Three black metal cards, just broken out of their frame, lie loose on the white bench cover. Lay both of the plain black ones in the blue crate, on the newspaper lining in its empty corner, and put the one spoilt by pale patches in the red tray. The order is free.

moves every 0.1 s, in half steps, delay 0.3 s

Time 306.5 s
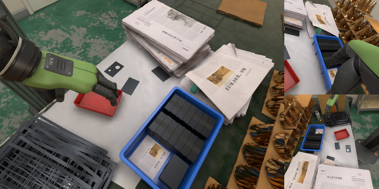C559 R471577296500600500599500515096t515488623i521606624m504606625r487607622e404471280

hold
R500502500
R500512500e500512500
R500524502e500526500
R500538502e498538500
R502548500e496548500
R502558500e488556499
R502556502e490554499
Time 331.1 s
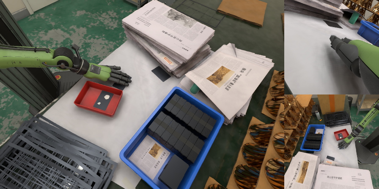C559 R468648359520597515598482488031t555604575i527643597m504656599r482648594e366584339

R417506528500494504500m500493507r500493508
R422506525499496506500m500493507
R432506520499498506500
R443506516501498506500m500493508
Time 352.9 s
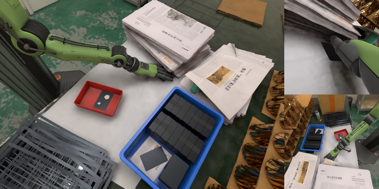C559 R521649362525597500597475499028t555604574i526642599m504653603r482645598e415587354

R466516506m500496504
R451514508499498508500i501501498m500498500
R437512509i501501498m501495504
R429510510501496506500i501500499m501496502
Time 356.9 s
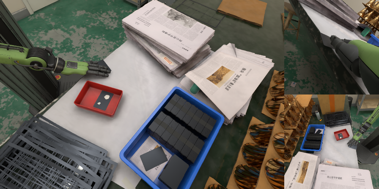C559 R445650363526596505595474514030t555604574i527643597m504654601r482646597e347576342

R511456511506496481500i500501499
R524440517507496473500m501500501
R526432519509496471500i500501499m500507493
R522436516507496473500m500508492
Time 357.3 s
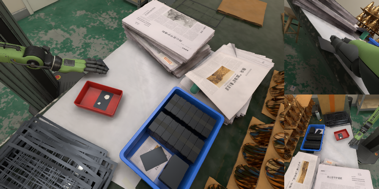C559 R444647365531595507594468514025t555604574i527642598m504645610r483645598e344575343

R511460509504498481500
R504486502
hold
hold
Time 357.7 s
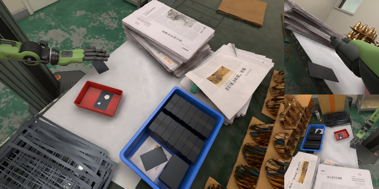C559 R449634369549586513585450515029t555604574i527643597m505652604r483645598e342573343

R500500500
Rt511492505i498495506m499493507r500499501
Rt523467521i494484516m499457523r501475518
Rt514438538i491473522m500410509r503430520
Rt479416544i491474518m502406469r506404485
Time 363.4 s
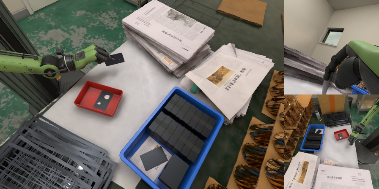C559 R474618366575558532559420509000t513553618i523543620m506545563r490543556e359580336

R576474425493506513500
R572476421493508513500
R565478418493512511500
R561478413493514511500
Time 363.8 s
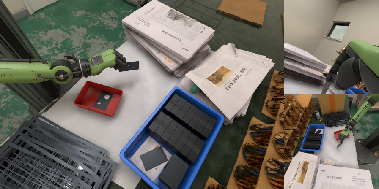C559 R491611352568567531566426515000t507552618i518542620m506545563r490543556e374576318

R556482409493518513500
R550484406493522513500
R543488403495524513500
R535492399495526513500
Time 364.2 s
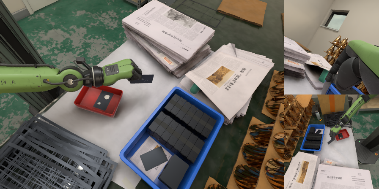C559 R504607333563574522574433513000t507552618i519541620m506545563r490543556e386568306

R529498398495528513500
R523502397495530513500
R516504395497534512500
R510506396497534512500
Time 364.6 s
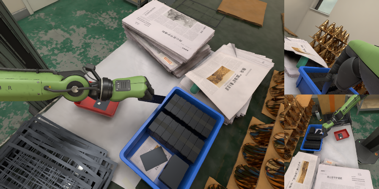C559 R512605312558581509581441501000t507552618i519541620m506545563r490543556e394561299

R503506403497532510500
R500506413499530508500
R498504432499526506500
R498502450499520506500
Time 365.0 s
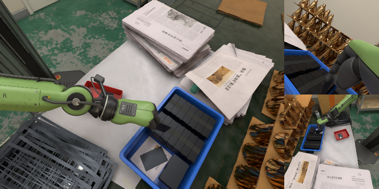C559 R514606290551586495584449483000t507552618i519541620m506545563r490543556e398556296

R501500474
R501500492
hold
hold
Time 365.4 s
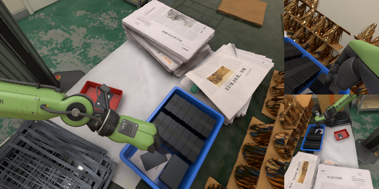C559 R513607276546588487582452469000t507552618i519541620m506545563r490543556e401555295

R502502500494500503500
R502506500489498505500
R502508500483496508500
R502510498479494508500
R502512498477494511500
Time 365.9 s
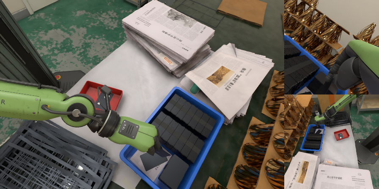C559 R513608275545588484583453470000t507552618i519541620m506545563r490543556e401555295

R502516496477492513500
R502520496477492513500
R500526496477490513500
R502534498477490513500
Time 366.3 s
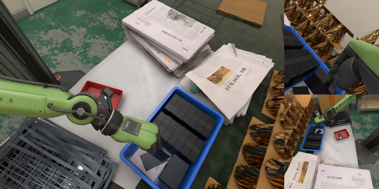C559 R514610275539588472587455481000t507552618i519541620m506545563r490543556e403558297

R502544496481490510500
R502548498489492507500
R500544498494494503500
R500536500498496502500
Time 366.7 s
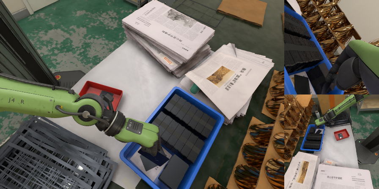C559 R514616273534585461592461494000t507552618i519541620m506545563r490543556e405562301

R500528500
R500514502
hold
hold
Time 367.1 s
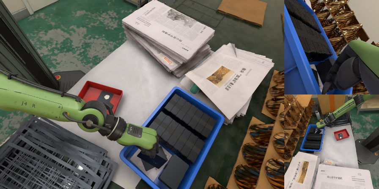C559 R514625273533585458593463499000t507552618i519541620m506545563r490543556e408566306

hold
R500500500
hold
Rt508497502i499503501m500500502r500499502
Rt506483505i497518505m500499503r500499505
Rt504473506i496528506m500499509r500498509
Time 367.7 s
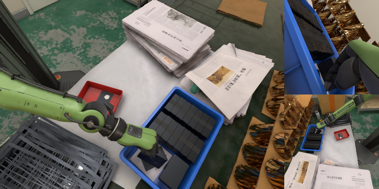C559 R514626273533585458593463499000t507552618i519541620m506545563r490543556e409567307

Rt506473505i497529505m500499505r500498508
Rt506482502i498518501m500500503r500499505
Rt504494501i500506500m500500502
Rt502499500i500500499
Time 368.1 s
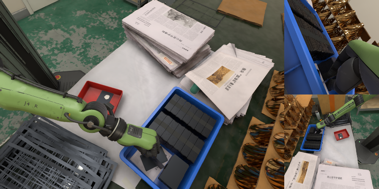C559 R514626273533585458593463499006t511532623i516562625m506544569r490541563e409567307

Ri500498500m500500502
Rt500501500m500500502
R500500500
Rm500500502
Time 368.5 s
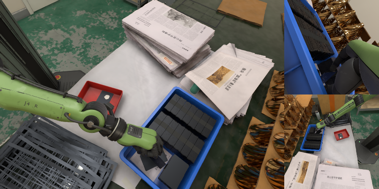C559 R514626273533585458593463499021t515522624i515572625m507544572r490540566e409567307

hold
hold
hold
R500486500
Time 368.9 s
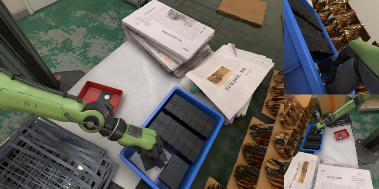C559 R514626273533585458593463499020t515522625i515572625m507544574r490540566e409567307

R500470500500500500500
R500450500500502498500
R500436500500506500500t500496500i500504500
R493424507504512500500t500488500i500512500
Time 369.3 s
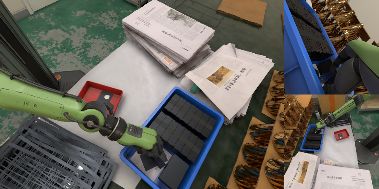C559 R514624273533585458593463499020t515522625i515572625m507544574r490540566e408567307

R482422516510518501500t500480500i500520500
R468432524514524500500t500475500i500524500
R459446531516526500500t500477498i500521498
R454460535516526500500i500513498
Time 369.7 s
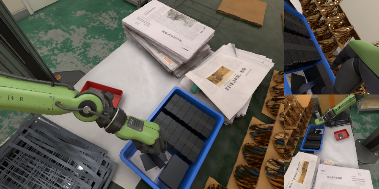C559 R513611273531585458592462493032t515515625i515580626m507544574r490540566e405561300

R450466538516528498500
R446470540516528498500
R444474541514526496500t500499500
R451480534512520497500
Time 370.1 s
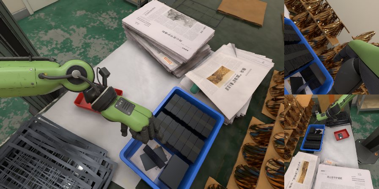C559 R504600280524589462589464472069t515489623i515604624m507544574r490540566e399550292

R463486526510516497500
R480494516
R493500507
hold
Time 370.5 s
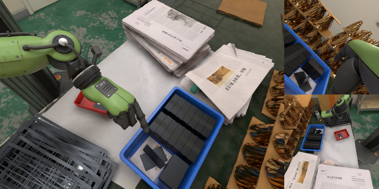C559 R493594288522592467581464454072t515488623i515606623m507544574r490540566e397540286

hold
hold
hold
R500500500
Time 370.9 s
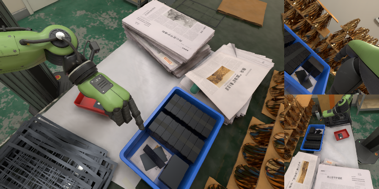C559 R492594289521592468580465451072t515488623i515606623m507544574r490540566e397538285

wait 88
R517502486500498500500
R535506472500494498500
R554510458501490494500
R565512448501486492500
R573512437499482488500
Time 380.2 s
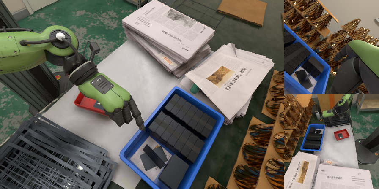C559 R493594288522592467580464452072t515488623i515606623m507544574r490540566e397539286

R581514430496480484500
R584518426496478482500
R580526428494480479500
R570534440494484479500
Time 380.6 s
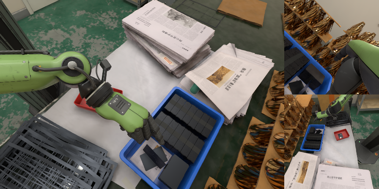C559 R506597278530591470582460460072t515488623i515606623m507544574r490540566e399547290

R559544453494488481500
R543552471494494487500
R528558485497498492500
R518554496e568504547
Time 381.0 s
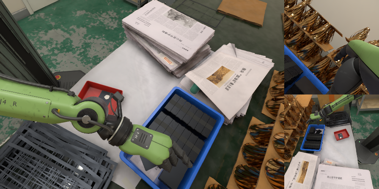C559 R522603264545585472581448473072t515488623i515606623m507544574r490540566e410557299

R515542504498502498500
R513528511
R512516517500500500500
R508508519500498500500
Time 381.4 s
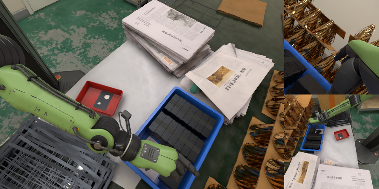C559 R528615260552581471578442476072t515488623i515606623m507544574r490540566e425562310

R506506521
R504506522500496500500
R504508522
R502510520500496500500
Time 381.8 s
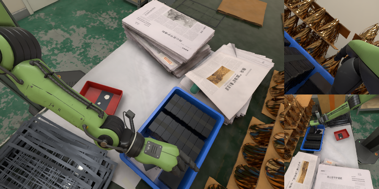C559 R531619264552580471578441477072t515488623i515606623m507544574r490540566e431562314

R502510520
R502508514500498500500
hold
hold
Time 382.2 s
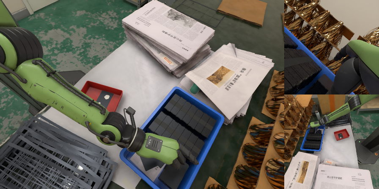C559 R532621268553580472578441479072t515488623i515606623m507544574r490540566e431563316

hold
hold
hold
hold
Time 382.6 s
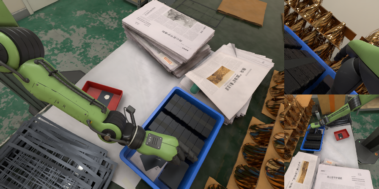C559 R532622270553580473578441479072t515488623i515606623m507544574r490540566e431564317

hold
hold
hold
hold
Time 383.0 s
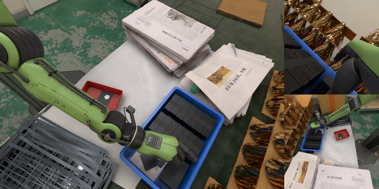C559 R532622270553580473578441479072t515488623i515606623m507544574r490540566e431564317

hold
hold
hold
hold
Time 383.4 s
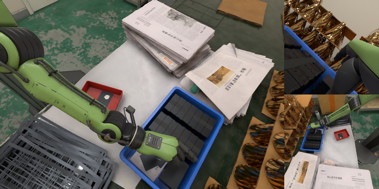C559 R532622270553580473578441479072t515488623i515606623m507544574r490540566e431564317

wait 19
R498476500500498500500
R498450500500496498500
R496424500
R490412503498496498500
R475410513495486494500
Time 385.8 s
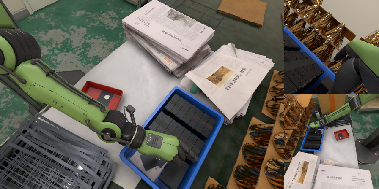C559 R532619269553580473579441480072t515488623i515606623m507544574r490540566e429564316

R460424521495474493500
R450448524495464493500
R450470524497460494500
R450484524500460496500
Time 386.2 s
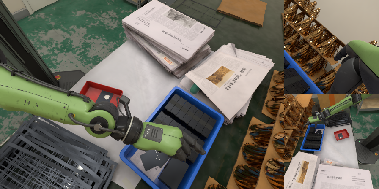C559 R529601271557578476578439487072t515488623i515606623m507544574r490540566e416561305

R452490524500460498500
R448492522502460498500
R446494520504460498500
R442496519504460500500
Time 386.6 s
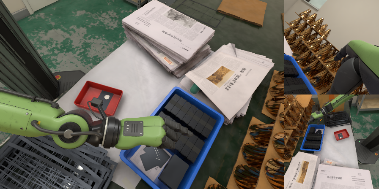C559 R519595277565576491576436510072t515488623i515606623m507544574r490540566e404551293

R440496519504460500500
R438494519506462499500
R440492517508466499500
R447492514506472501500
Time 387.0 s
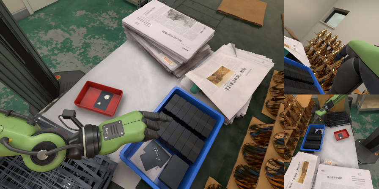C559 R508594282565575511570435530072t515488623i515606623m507544574r490540566e400543288

R459494511504478502500
R477496507502488500500
hold
hold
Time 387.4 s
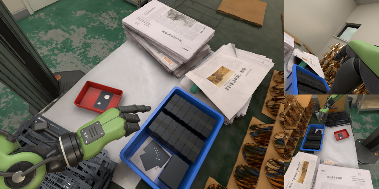C559 R496593286560575529562434542072t515488623i515606623m507544574r490540566e398539286

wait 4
R498498500500500500500
hold
hold
R500500502
hold
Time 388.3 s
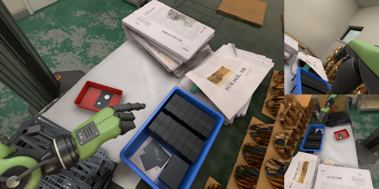C559 R494592286559574532560433544072t515488623i515606623m507544574r490540566e397538285

hold
hold
hold
hold
hold
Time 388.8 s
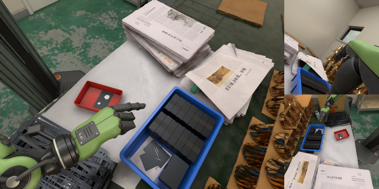C559 R494592286559574532560433544072t515488623i515606623m507544574r490540566e397538285

hold
hold
hold
hold
